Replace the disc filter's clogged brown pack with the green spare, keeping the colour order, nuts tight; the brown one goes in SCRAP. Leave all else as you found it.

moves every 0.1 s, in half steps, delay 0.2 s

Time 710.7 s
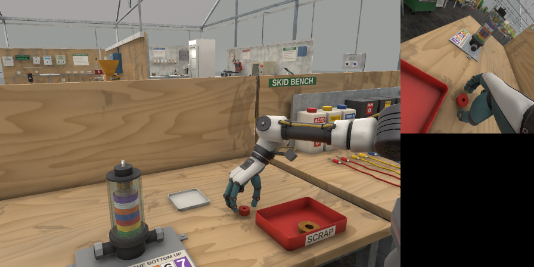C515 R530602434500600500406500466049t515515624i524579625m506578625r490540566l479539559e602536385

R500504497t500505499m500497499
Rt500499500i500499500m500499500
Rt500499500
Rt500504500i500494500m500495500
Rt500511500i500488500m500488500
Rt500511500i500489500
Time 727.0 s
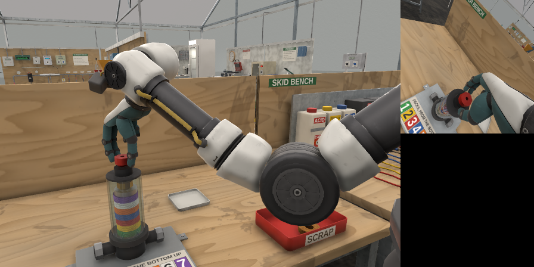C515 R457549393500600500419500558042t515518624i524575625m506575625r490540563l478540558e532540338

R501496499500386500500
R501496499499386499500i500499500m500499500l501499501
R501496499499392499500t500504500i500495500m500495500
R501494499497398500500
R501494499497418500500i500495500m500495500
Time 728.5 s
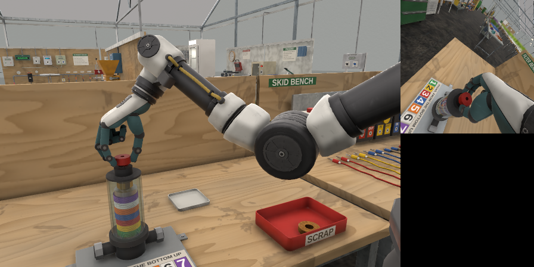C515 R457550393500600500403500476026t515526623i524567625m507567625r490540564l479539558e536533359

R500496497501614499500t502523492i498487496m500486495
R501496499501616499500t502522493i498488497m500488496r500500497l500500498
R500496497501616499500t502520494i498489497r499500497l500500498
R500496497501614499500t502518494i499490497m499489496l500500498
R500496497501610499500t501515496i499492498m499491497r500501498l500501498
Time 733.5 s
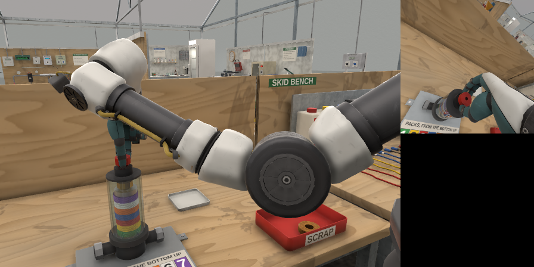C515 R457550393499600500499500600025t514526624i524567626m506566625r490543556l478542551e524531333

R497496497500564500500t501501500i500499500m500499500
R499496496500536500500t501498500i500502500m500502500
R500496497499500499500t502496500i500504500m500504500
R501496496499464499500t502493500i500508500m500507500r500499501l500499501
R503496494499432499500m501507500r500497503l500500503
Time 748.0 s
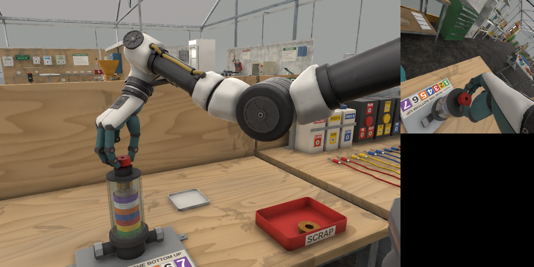C515 R456550393500600500428500431025t514527624i524567626m506566625r491540561l479539555e531523364

R504496496500606500500t503509498m499494498r500501497l500501498
R504496496501614499500t503507499i499494499
R503498494501616499500t503506499i499495499m500495498r500501498l500501498
R501496496501616499500t503505499r499501499l500501499
R501496496501614499500t503505499m500496499r499501499
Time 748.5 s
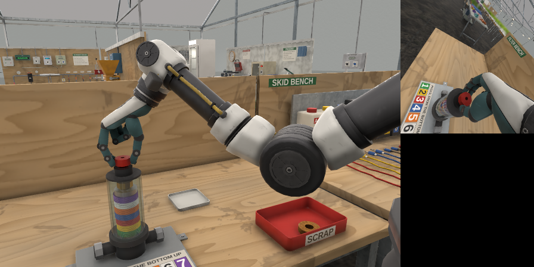C515 R457550393500600499402500518026t514526624i524568626m506566625r490541557l479541552e536540349

R500498494503614500500t503504499i499495499r500501500l500500501
R500498494503616500500r500500501
R500496494501616499500t502505499
R499496493501612499500t502507499
R497496494501604499500t502508498i499494498m500495498r500501499
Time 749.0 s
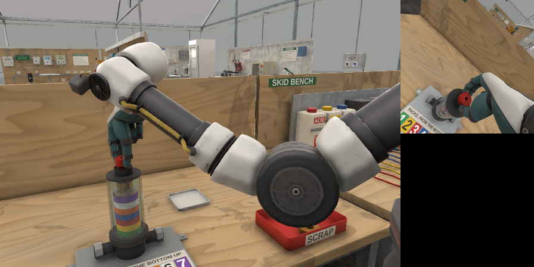C515 R457550393499600499456500590026t515525624i524568626m506566626r490542557l478541552e530538334

R497496494501598499500l500500499
R499496496500582500500t502504499i500497499m500498499
R499496496500562500500t501500500i500500501m500500501r500499501l500500501
Rt501498500i500503500m500502500r500499501l500500501
R499496496500492500500t501496500i500505500m500504500
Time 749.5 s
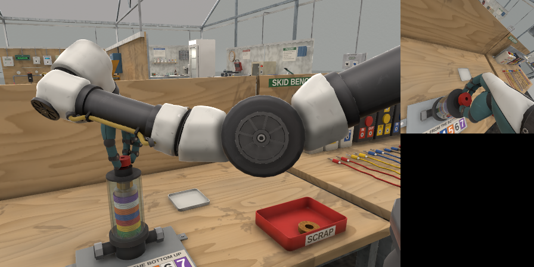C515 R457550393500600500538500592027t514525624i524567625m506566625r490543557l478541551e519522335

R501496496500456500500t501492500i500509499m500509499r500500502l500500501
R501496496500428500500t500495500i500506500m500509499r500499504l501499503
R504496496501408499500m500505500l500500503
R503496497503396500500m501500500r500500504l501498505
R504496499501392501500i500499500r500501503l501498503
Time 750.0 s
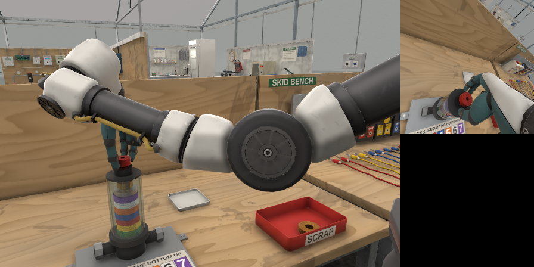C515 R456550392500600499509501600043t515518624i524576625m506576625r490541561l478541554e521526334

R503496500500388500500m500499500r500500502l501499503
R503496500501386499500r500500502
R501496499500386500500
R501496499500384500500r500499501
R501496499500384500500r500499501
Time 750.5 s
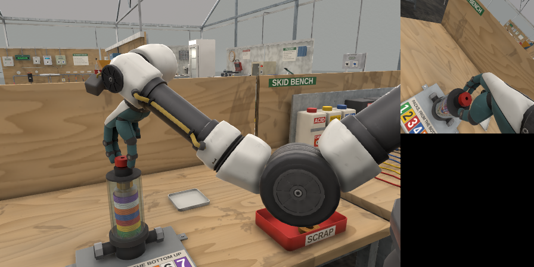C515 R457550393500600500415500553042t515518624i524575626m506576625r490541565l479539559e534541341

R501496499500386500500
R501496499499386499500
R501494499497390500500
R501494499497398500500
R501494499497414500500
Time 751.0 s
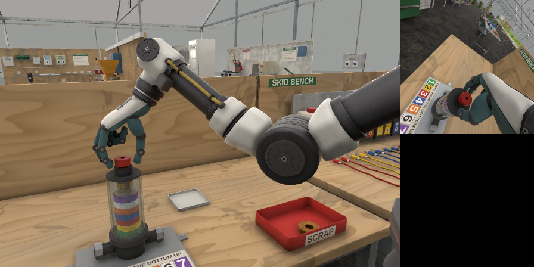C515 R457550393500600501407501463042t515518624i524575626m506576625r490540566l479539559e536534358

R500494497500436500500
R501496496500460500500
R503496494500482500500
hold
hold
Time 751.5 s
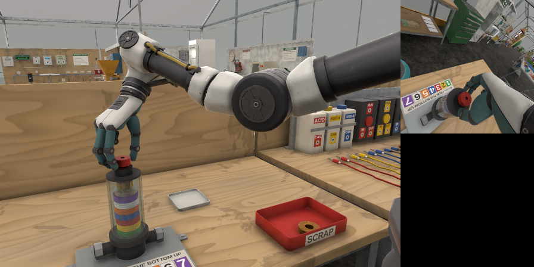C515 R456550393500600500445500417042t515518624i524575626m506576625r490540566l479539559e527514366

R503496497500500500500
R501496499500510500500
R501496499500536500500
R501498496500560500500
R503498494500570500500
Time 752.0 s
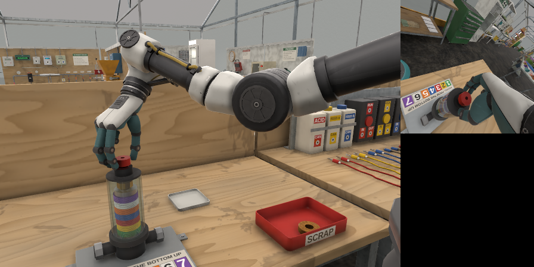C515 R456550393500600500436500423042t515518624i524575626m506576625r490540566l479539559e529518365

R503496494500560500500
R501496496500534500500
R500496497
hold
Rt500509500i500490500m500491500
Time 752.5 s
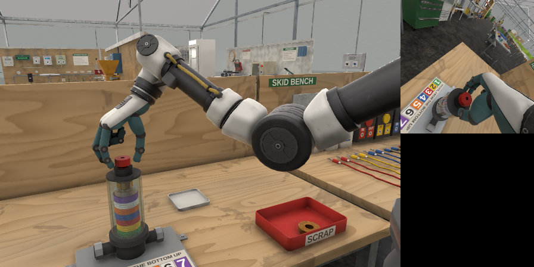C515 R457550393500600500411500455042t515518624i524575626m506576625r490540566l479539559e535530361

Rt500511500i500488500m500488500
Rt500511501i500487500m500488500
Ri499500500m500500499
Rt501510497i498492497m500495497r500500499
Rt503525491i497485495m500488495r500500497l500500498
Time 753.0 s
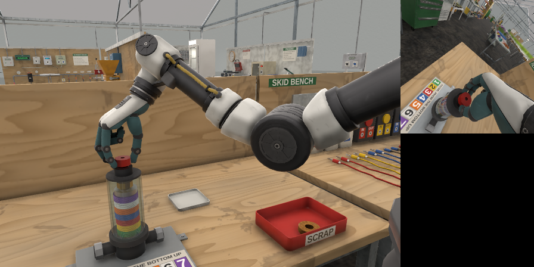C515 R456550393500600500411500455027t515525625i525568627m506567626r490540566l479539559e535530361

Rt505535484i497477492m499481492
Rr500500497l501500497
R503496497501506501500t504536484i497475492m499480492r500500497
R501496496501520501500m500481492r500500497l501501498
R501496496500540500500i496475491r500500497l500500498
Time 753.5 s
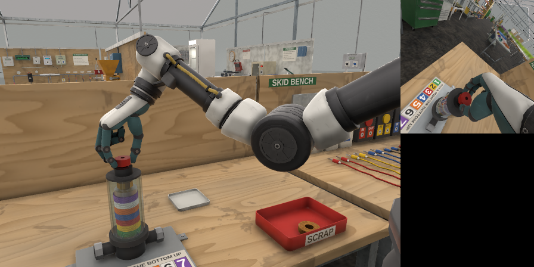C515 R457550393500600500410500456023t515528624i524568626m505565625r490540562l479539556e535531361

R501498496500568500500
R503498497501590499500t507537483i496477491r500501497l500500498
R503498497501604499500
R501498496500612500500
R501498496500614500500t508537483r499501498l500501498
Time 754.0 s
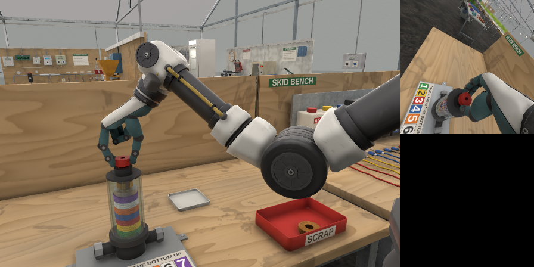C515 R457550393500600500402500519023t512528624i524566626m506565625r490541558l479540553e536540349

R501498496501614499500
R500496494500614497500
R500496494500614497500r500502499l500501499
R499498496501612499500
R499496496501608499500
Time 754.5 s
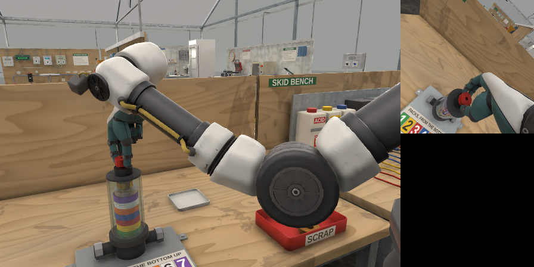C515 R457550393499600499465501594023t512528624i524566626m506565625r490542556l478541551e528536333

R499496496500600497500t512537483
R501496496499588499500
R504496496500554500500t517537483i496480492m499480491
R504496496500522500500
Rt521537483i496481493
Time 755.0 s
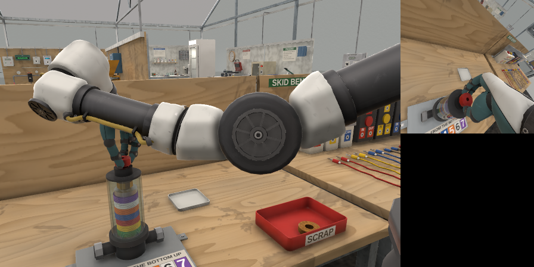C515 R456550393500600501542499591021t504529623i524563625m507566625r490543555l478542551e517519336

hold
R503496497500500500500t522537483
Rt523538482i496480492
hold
hold
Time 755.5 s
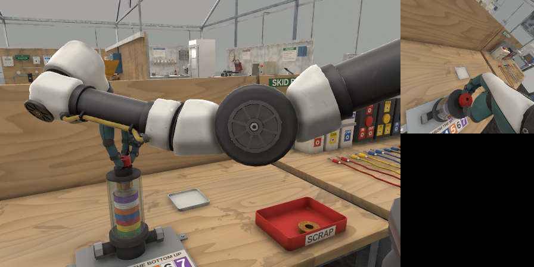C515 R456550393500600501542499591021t506528623i525563625m507566625r490543555l478542551e517519336

Rt520533486i496483494m498483493
Rt510515497i498493498m499492498
Rt500499500i500501500m500501500
Rt500497500i500503500m501503500
Rt501496500i500505500m501505500
Rt505490500i500511499m500511499r500498504l500499503
Rt509490501i499509500m500507500r500499503
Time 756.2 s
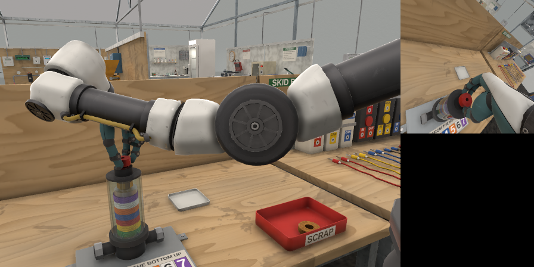C515 R456550393500600501543499590028t505525623i525567626m507569625r490543555l478542551e517519336

Rt507495501m500503500r500498506l501498506
Rt504500500i499501500m500499500l501499503
R501496496500490500500t502502500
R503496494499476499500r500500502l500500502
R503496494499452499500r500500502
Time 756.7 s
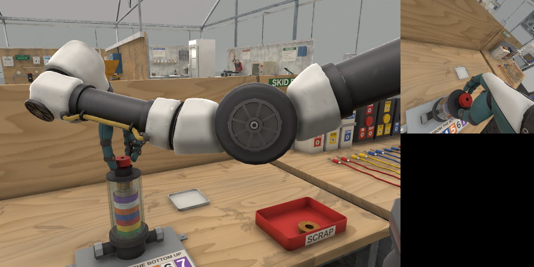C515 R456550393500600501541499591043t514518624i524575625m507575625r490541562l478540556e517519336

R503496494500430500500r500500502
R503498497500412500500r500500502l501500502
R503496497500404500500r500500502
R504496499500402500500
R504496499501400501500
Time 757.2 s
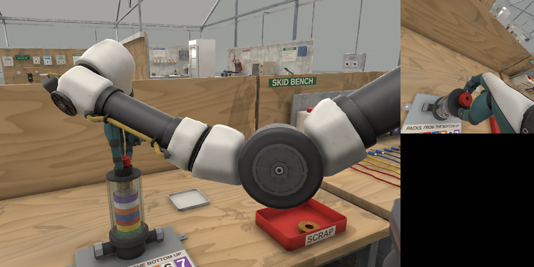C515 R457550393500600500478500597042t515518624i524575625m507575625r490541565l479540559e526534333

R503496500501400501500
R501496499500402500500
R500498497500406500500
R501498499500412500500
R503496497500430500500
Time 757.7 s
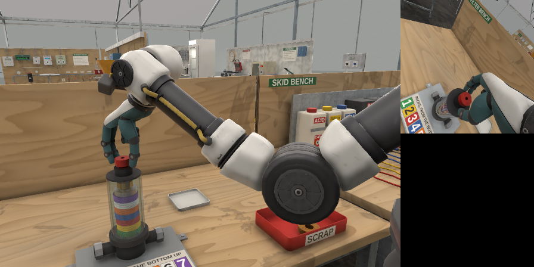C515 R457550393500600500410500544042t515518624i524575625m507575625r490541566l479540559e535541343

R503494497500452500500
R501496496500474500500
R500496497
hold
hold
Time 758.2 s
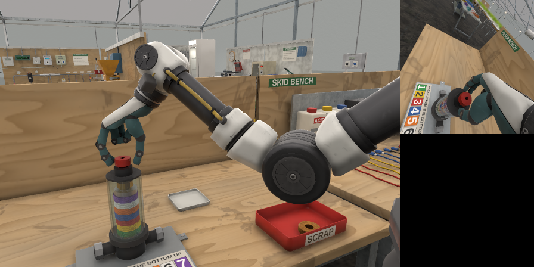C515 R457550393500600501400500506042t515518624i524575625m507575625r490541566l479540559e537539351

hold
hold
R503498497
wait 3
R500496497500520500500
R500496497500536500500t500505500i500495500m500495500
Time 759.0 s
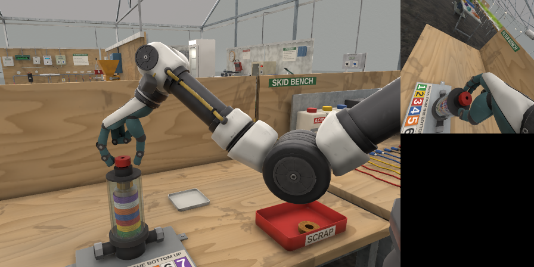C515 R457550393500600500400500507042t515518624i524575625m507575625r490541566l479540559e537539351

R501496496500526500500t500511500i500489500m500489500
R501496496500510500500t500511500i500488500m500488500
Rt500510500i500490500m500490500
Rt501505499i499497499m499497499
Rt503520493i498491496m499491495r500500498l500500498
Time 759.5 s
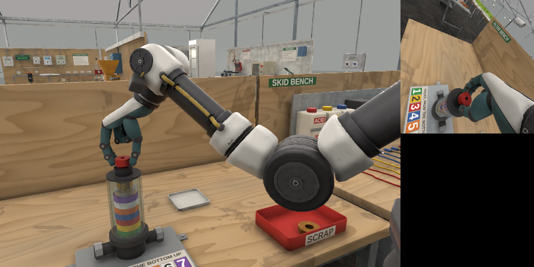C515 R457550393499600500403499524026t514525625i525567626m507567626r490541566l479540559e536540348

Rt504534486i497484494m499485492r500500497
Rt505536484i497481493m499482491r500500497l501500497
R501496496500502500500t505536485i497479493m499481492r500500497
R501496496500516500500r500500497l501500498
R500496497500534500500r500500497l500500498
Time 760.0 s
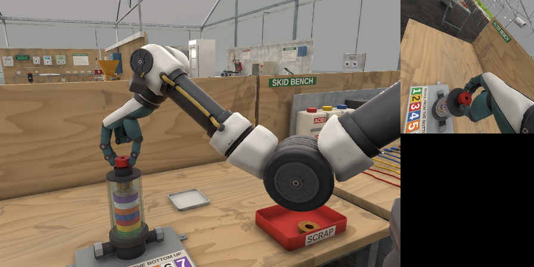C515 R457550393500600500403500524023t514528624i524567625m506566625r490541562l479540556e536541348

R500498497501560499500t507536484r500500497l500500498
R501498499501584499500
R501498499501602499500t513536484m499480491r500501497l500501498
R503496500501606499500
R506496500501584499500t521536484i496484494m498478490l500501498
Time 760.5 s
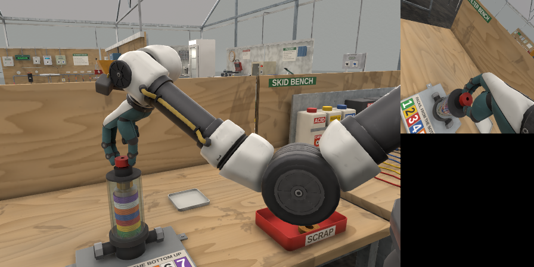C515 R456550392500600500426500567022t504529623i525564625m507568625r490540559l479540554e533541339

R507496501501558499500
R511496503501544499500t521536484m497475489r499501499l500501499
R506496500500490500500
R507496499t523536483m495474488r500502499
hold
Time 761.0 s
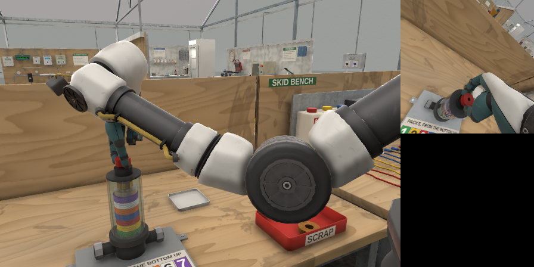C515 R455550392499600501473499596020t504530622i525561624m511570626r490542556l478541551e527535332

Rt521536483
R506496500
R500496497500500500500t521537482
hold
R503496497
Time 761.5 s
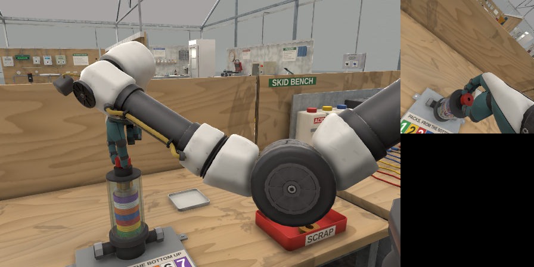C515 R455550392499600500461499592022t509529623i524562625m507570626r490543556l478542551e528537332

hold
R500496497500500500500
hold
hold
hold
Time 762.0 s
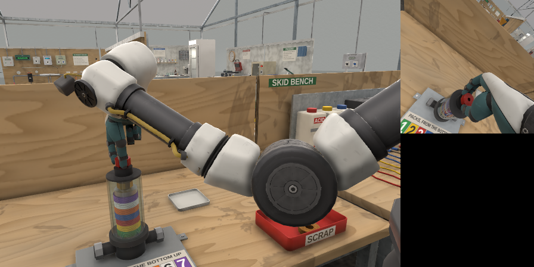C515 R455550392499600500458499591022t511529624i524562625m507570626r490543556l478542551e528537332

Rt515533486i497488495m498478490
Rt508514496i499495498m499490497
Rt500499500i500501500m501500500
Rt501497500i501503500m501503500
Rt501496500i500505500m500505500
Rt503486500i500515500m500513499r500498504l501498502
Rt504488500i500514500m500510499l501498503
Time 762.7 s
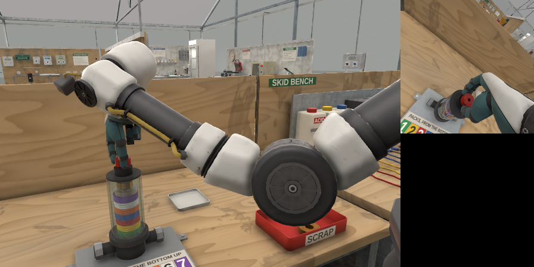C515 R455550392499600500459499591029t510525624i524565625m507573626r490543556l478542551e528537332

Rt503493501i500510501m500503500r500498507l500498505
Rl500499504
Rt501501500m500497500
Rt501501500r500500502l500500502
Rr500500502
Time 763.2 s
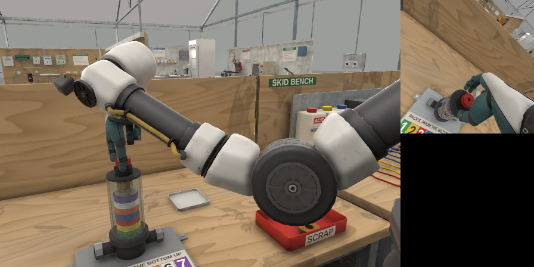C515 R455550392499600500460499591050t514514624i524579626m507580626r490541563l478539557e528536332

Rl500500502
Rr500500502
hold
Rt500496500i500503500m500504500
R503486497500504500500t500488500i500511500m500512500
R506472500500506500500i500511500
R506446500
R504426499
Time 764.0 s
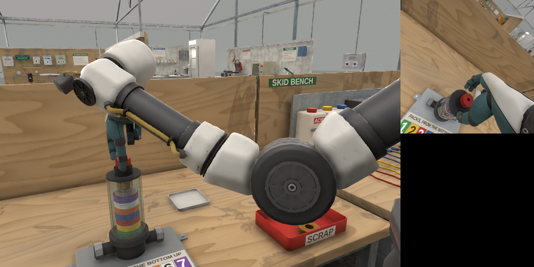C515 R455548392499600500462500592068t514505625i524588626m507589625r490540566l478539559e527536332

R500416497
R500420497
R500440497
R500460497
R501480496
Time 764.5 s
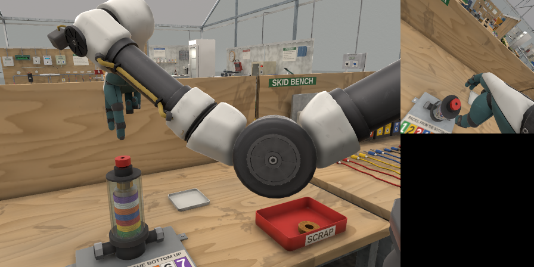C515 R456531392498600500462499593073t515503624i524591626m507591625r490540566l478539559e522529334

hold
hold
R500496497
hold
hold
hold
R503496497
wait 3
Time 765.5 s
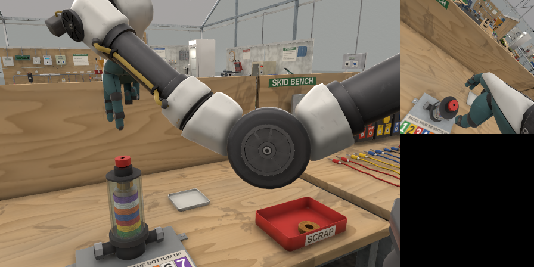C515 R456528392499600500462500593073t515503624i524591626m507591625r490540566l478539559e521526335

hold
hold
hold
hold
hold
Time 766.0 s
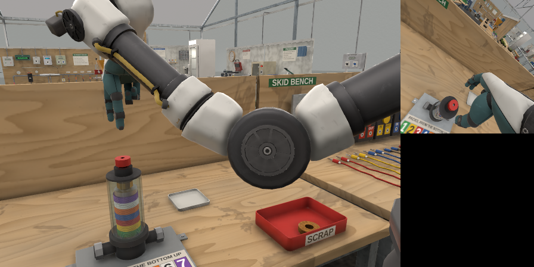C515 R456528392499600500462500593073t515503624i524591626m507591625r490540566l478539559e521526335

hold
hold
hold
hold
hold
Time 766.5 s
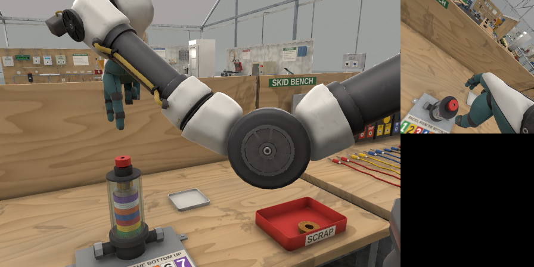C515 R456528392499600500462500593073t515503624i524591626m507591625r490540566l478539559e521526335

done
